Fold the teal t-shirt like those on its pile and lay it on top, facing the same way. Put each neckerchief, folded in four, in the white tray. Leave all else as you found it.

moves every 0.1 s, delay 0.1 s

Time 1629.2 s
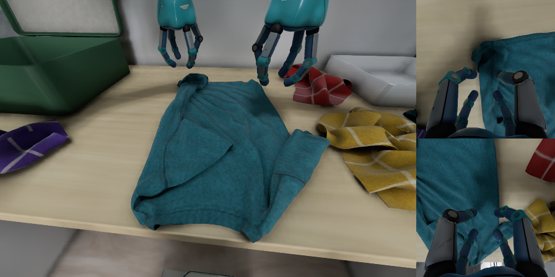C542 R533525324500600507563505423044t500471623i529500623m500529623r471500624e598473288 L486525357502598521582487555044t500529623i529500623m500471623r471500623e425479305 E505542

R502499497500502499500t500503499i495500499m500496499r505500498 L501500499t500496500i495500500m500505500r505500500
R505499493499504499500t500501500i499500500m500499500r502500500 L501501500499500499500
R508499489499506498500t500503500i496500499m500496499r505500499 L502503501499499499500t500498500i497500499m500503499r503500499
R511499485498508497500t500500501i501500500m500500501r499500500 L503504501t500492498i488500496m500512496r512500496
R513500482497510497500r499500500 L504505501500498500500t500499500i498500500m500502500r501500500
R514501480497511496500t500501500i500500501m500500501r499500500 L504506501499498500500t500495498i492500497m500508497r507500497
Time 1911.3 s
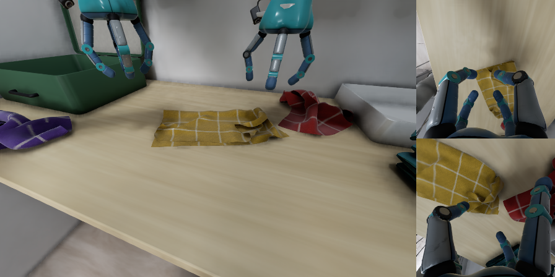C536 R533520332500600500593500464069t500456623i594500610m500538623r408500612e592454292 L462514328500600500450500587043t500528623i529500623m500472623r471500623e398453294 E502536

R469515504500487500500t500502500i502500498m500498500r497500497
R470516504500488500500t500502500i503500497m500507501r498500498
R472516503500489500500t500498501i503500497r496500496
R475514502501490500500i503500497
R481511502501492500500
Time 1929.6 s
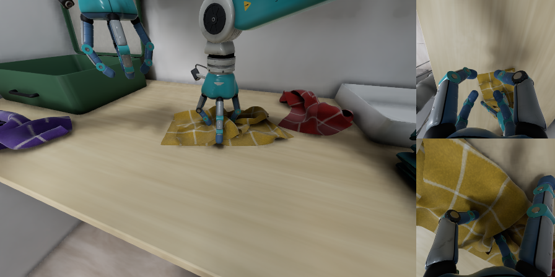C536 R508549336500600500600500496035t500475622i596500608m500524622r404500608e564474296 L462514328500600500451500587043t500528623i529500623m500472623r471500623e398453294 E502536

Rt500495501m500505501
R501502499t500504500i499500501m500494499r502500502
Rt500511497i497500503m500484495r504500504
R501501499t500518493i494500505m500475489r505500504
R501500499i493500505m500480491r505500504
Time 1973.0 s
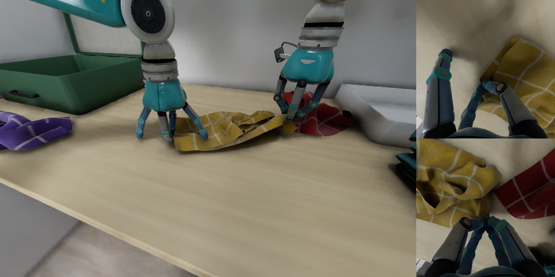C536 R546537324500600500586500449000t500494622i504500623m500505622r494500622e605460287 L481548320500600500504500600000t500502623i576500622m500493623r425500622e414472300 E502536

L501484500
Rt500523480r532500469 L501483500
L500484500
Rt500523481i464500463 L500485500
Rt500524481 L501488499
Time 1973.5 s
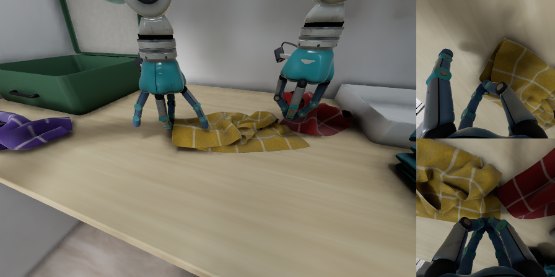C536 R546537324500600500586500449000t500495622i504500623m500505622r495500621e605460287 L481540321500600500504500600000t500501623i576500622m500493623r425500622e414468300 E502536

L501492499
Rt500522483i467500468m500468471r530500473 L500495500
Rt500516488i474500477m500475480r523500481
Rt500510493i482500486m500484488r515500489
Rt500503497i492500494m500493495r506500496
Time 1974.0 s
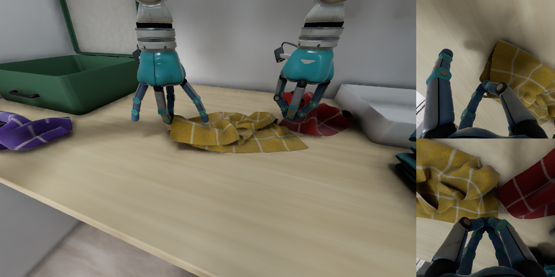C536 R546537324500600500586500449000t500494622i505500623m500506622r494500622e605460287 L481537321500600500504500600000t500501623i576500622m500493623r425500622e414466300 E502536

Rt500500499i496500497m500498498r501500499
Ri496500497
hold
Rt500501501i499500500m500499501r501500501
Rm500500501
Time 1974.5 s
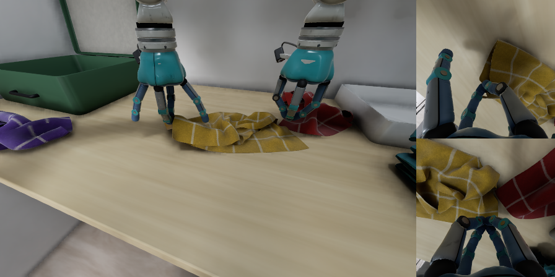C536 R546537324500600500586500449003t500492622i506500623m500508622r492500622e605460287 L481537321500600500504500600000t500501623i576500622m500493623r425500622e414466300 E502536

Rt500489500i514500500m500513500r488500500
R500499498500501500500t500482499i522500499m500520499r480500499
R501499497500502500500t500481500m500519500r480500500
R501500496500502500500t500489500
R501500495500503500500r494500500
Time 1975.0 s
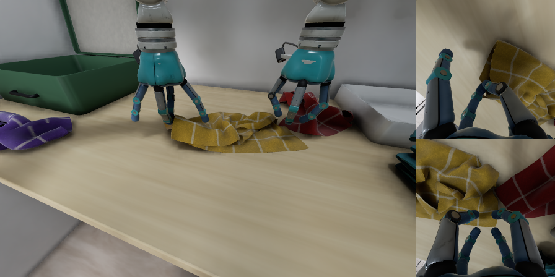C536 R547537324500600500585500448039t500473623i525500623m500526623r475500623e605460287 L481537321500600500504500600000t500501623i576500622m500493623r425500622e414466300 E502536

R501500494500504500500i502500500m500502500
R501500494500504500500
R501500495500503500500
R501499495500503500500i499500500m500499500r501500500
R501499494501504500500t500501500
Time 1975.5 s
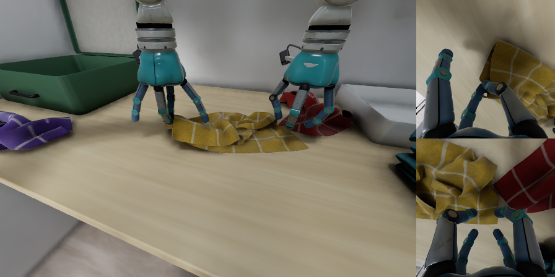C536 R547538321500600500582500442044t500471623i529500623m500529623r471500623e606460287 L481537321500600500504500600000t500501623i576500622m500493623r425500622e414466300 E502536

R501500494501504500500
R501500494500504500500
R501500494500504500500
R501500495500503500500
R501500495500503500500
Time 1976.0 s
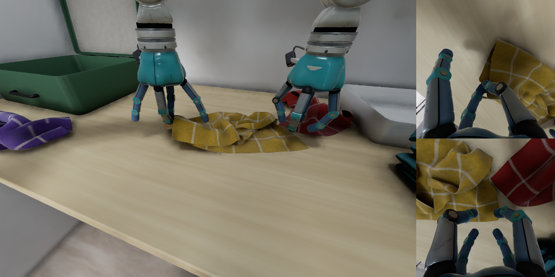C536 R548539318500600501577500436042t500472623i528500623m500528623r472500623e608460286 L481537321500600500504500600000t500501623i576500622m500493623r425500622e414466300 E502536

R501500495500503500500
R501499496500503500500
R501499497500502500500
R500499497
R500499498500501500500
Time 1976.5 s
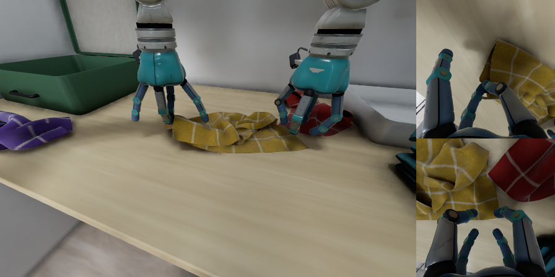C536 R548539316500600501574500433042t500472623i528500623m500528623r472500623e609460285 L481537321500600500504500600000t500501623i576500622m500493623r425500622e414466300 E502536

hold
hold
hold
hold
hold
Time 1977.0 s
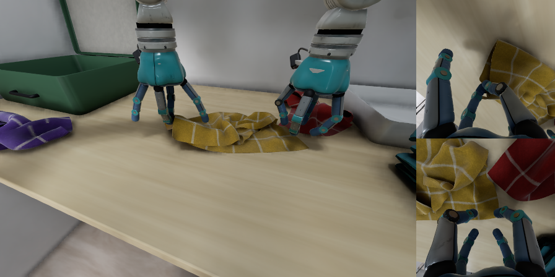C536 R548539316500600500574500432042t500472623i528500623m500528623r472500623e609460285 L481537321500600500504500600000t500501623i576500622m500493623r425500622e414466300 E502536

hold
hold
hold
hold
hold
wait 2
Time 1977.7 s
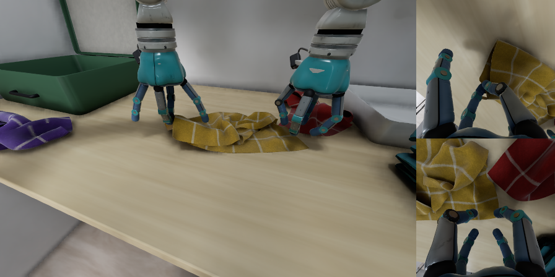C536 R548539316500600500574500432042t500472623i528500623m500528623r472500623e609460285 L481537321500600500504500600000t500501622i576500622m500493623r425500622e414466300 E502536

hold
hold
hold
hold
hold
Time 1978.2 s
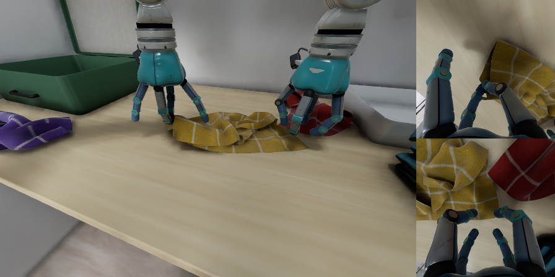C536 R548539316500600500574500432042t500472623i528500623m500528623r472500623e609460285 L481537321500600500504500600000t500501622i576500622m500493623r425500622e414466300 E502536

hold
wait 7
R500501500500498500500
R501503501500496500500
R502506502500494500500
R503509502500493500500
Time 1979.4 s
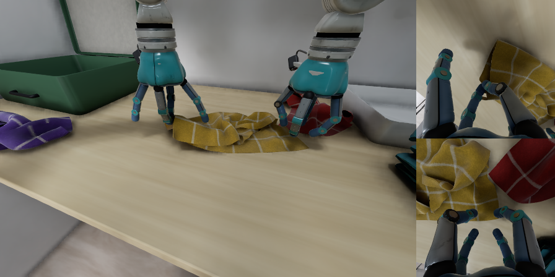C536 R549541317500600500576500435042t500472623i528500623m500528623r472500623e609461285 L481537321500600500504500600000t500501622i576500622m500493623r425500622e414466300 E502536

R502511501500492500500
R501511501500492500500
R500511500500495500500
R500510500
R500507499
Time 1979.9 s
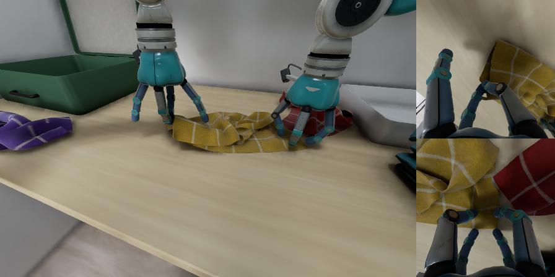C536 R549547318500600500583500445042t500472623i528500623m500528623r472500623e608465286 L481537321500600500504500600000t500501622i576500622m500493623r425500622e414466300 E502536

R500504499
R500502499
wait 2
Rt500502500i497500500m500497500r502500500
Rt500504500i495500500m500495500r504500500
hold
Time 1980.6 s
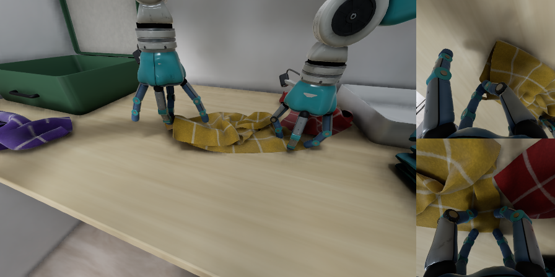C536 R549549318500600500583500445042t500473623i527500623m500528623r473500623e608466286 L481537321500600500504500600000t500501622i576500622m500493623r425500622e414466300 E502536

Rt500504500i495500500m500495500r504500500
Rt500504500i495500500m500495500r504500500
Rt500504500i495500500m500495500r504500500
Rt500504500i495500500m500495500r504500500
Rt500504500i495500500m500495500r504500500
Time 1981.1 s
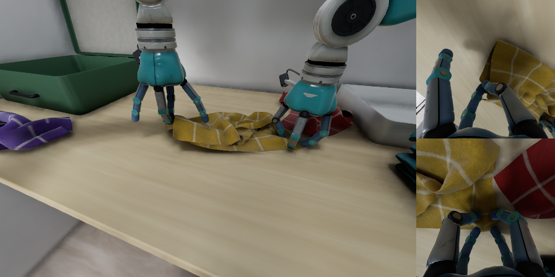C536 R549549318500600500583500445028t500479623i521500623m500521623r478500623e608466286 L481537321500600500504500600000t500501622i576500622m500493623r425500622e414466300 E502536

Rt500504500i495500500m500495500r504500500
Rt500504500i495500500m500495500r504500500
Rt500504500i495500500m500495500r504500500
Rt500505500i494500500m500495500r505500500
Rt500505500i494500500m500495500r505500500
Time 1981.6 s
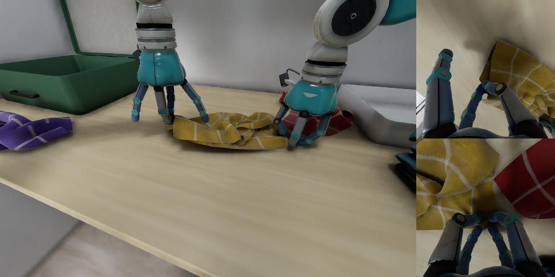C536 R549549318500600500583500445017t500484623i515500623m500515623r482500623e608466286 L481537321500600500504500600000t500501622i576500622m500493623r425500622e414466300 E502536

Rt500506500i494500500m500494500r505500500
Rt500506500i494500500m500494500r506500500
Rt500507499i493500499m500493499r506500499
Rt500502499i491500499r507500499
Ri496500498m500497498r508500499
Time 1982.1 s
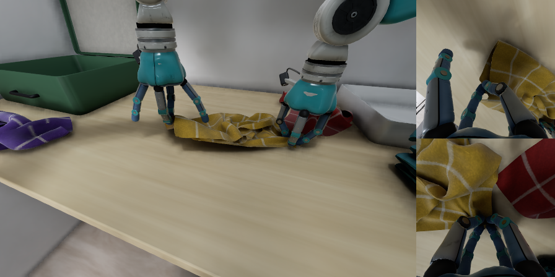C536 R549549318500600501583500445009t500488625i511500625m500511625r487500624e608466286 L481537321500600500504500600000t500501622i576500622m500493623r425500622e414466300 E502536

hold
Rt500508496i487500493m500488494r510500494
Rt500518490i472500482m500473483r525500483
Rt500526481i461500467m500462468r536500469
Rt500526479i459500461m500460462r538500464
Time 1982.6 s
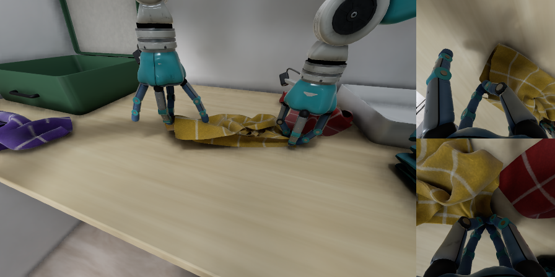C536 R549549318500600500583500445003t500493622i508500625m500510624r490500624e608466286 L481537321500600500504500600000t500501622i576500622m500493623r425500622e414466300 E502536

Rt500524480m500461463r537500465
hold
Rt500521482i462500462
Rt500521483i464500464m500464465r536500467
hold
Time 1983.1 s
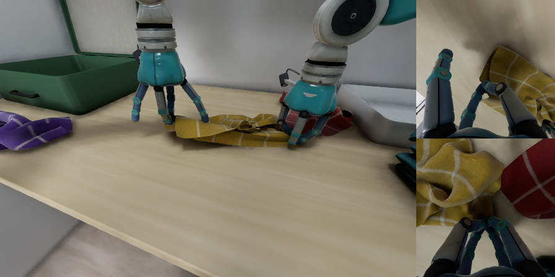C536 R549549318500600500583500445000t500497620i504500623m500506623r491500623e608466286 L481537321500600500504500600000t500501622i576500622m500493623r425500622e414466300 E502536

hold
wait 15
R500497499 L500497499
R499493500500501500500 L500495499
R497488500500502500500 L500493499
R496484500500503500500 L499492499
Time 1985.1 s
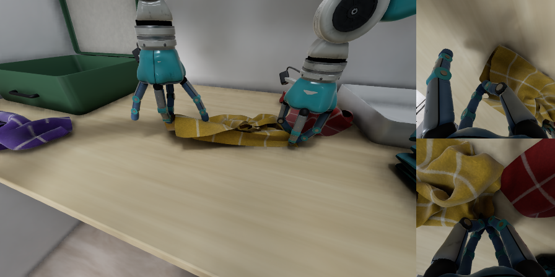C536 R549548318500600500583500444000t500497620i505500623m500506623r491500623e608466286 L481536321500600500504500600000t500501622i576500622m500493623r425500622e413466300 E502536

R495482500500503500500 L498491499
R494480500500503500500 L498490499
R494480500500503500500 L498490499
R494480500501503500500 L498490499
R493480499500504500500 L497491500
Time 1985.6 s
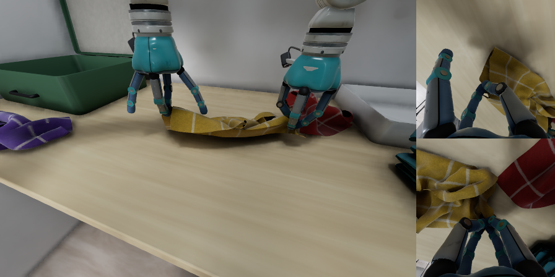C536 R546538318500600500580500439000t500497620i505500623m500506623r491500623e607461287 L480532321500600500504500600000t500501622i576500622m500493623r425500622e412463300 E502536

R493480500500505500500 L497491500
R493482500500504500500 L497491499
R494484500500504500500 L497492499
R496487500500503500500e497490500 L497493500
R497490499500502500500 L498495500
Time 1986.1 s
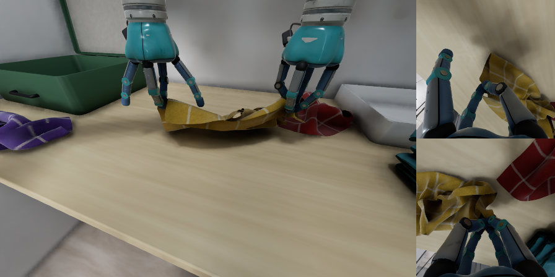C536 R542529319500600500575500433000t500497620i505500623m500506623r491500623e605456287 L478528321500600500504500600000t500501622i576500622m500493623r425500622e411461299 E502536

L499497499
hold
R500499499
hold
hold
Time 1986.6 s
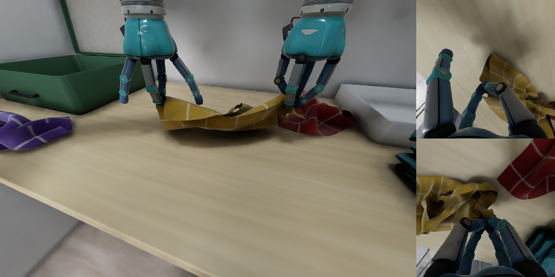C536 R542527319500600500574500433000t500497620i505500623m500506623r491500623e604454287 L478527321500600500504500600000t500501622i576500622m500493623r425500622e410460299 E502536

hold
hold
hold
hold
R499493499501501500500 L499493499501500500500
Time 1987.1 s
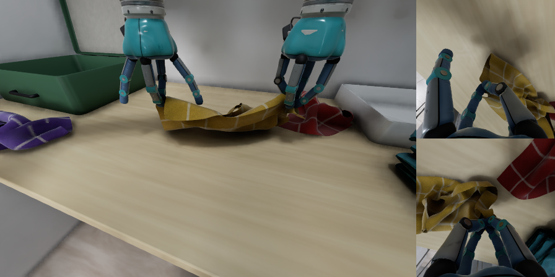C536 R542527319500600500574500433000t500497620i505500623m500506623r491500623e604454287 L478527321500600500504500600000t500501622i576500622m500493623r425500622e410460299 E502536

R499486499502501500500 L498486499502500500500
R498478499503502500500 L497478499503500500500
R497473498504502500500 L497473499504500500500
R496468498505502500500 L496468498504500500500
R496465498505503500500 L495465498505500500500
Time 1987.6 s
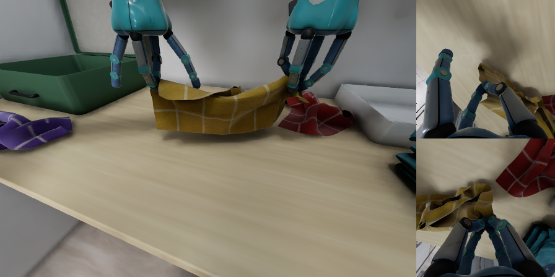C536 R541517319500600506572504431000t500497620i505500623m500506623r491500623e605449286 L477517321500600505505495600000t500501622i576500622m500493623r425500622e408456298 E502536

R496465497505503500500 L495465497505500499500
R495465496505502500500 L494465497505500499500
R495465496505502500500 L494465496505500500500
R496465496505503500500 L494464496506500500500e494478491
R496465496506502500500 L494465496506500500500e494478490
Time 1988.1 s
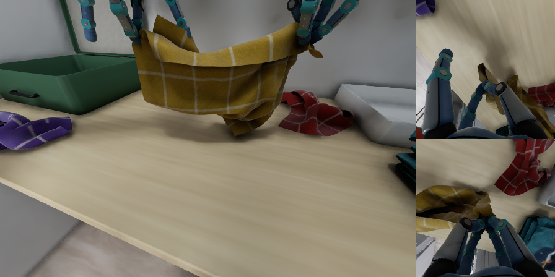C536 R538499318501599515569511428000t500497620i505500623m500506623r491500623e605439282 L474499320501599515504485599000t500500622i576500622m500493623r425500622e403445294 E502536

R495465495506501500500 L494466495505500500500
R494466495505500500500 L494466495505500500500
R494465494505500500500 L494465495506500500500
R495466493506500499500e496480491 L493465493506500500500
R495466492506500499500 L492465492505500500500
